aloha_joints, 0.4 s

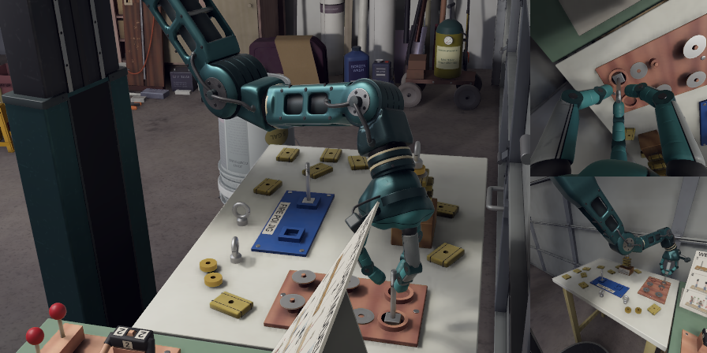R joints 12 34 67 -21 -67 -147, 607 -148 89, 0 0 -100, -74 67 0, 22, tips 0 -19 152, 17 10 152, -17 10 153. Torso joints 729. Base. Camera 904 -974 647, -47 78 -42, 87 50 -5
[0.206, 0.599, 1.176, -0.366, -1.170, -2.571, 0.15, 0.000, -0.019, 0.152, 0.017, 0.010, 0.152, -0.017, 0.010, 0.153, 0.729, 0.000, 0.000, 0.000]

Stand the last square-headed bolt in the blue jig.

[0.206, 0.599, 1.176, -0.366, -1.169, -2.571, 0.08, 0.000, -0.014, 0.152, 0.013, 0.008, 0.152, -0.012, 0.007, 0.153, 0.729, 0.000, 0.000, 0.000]
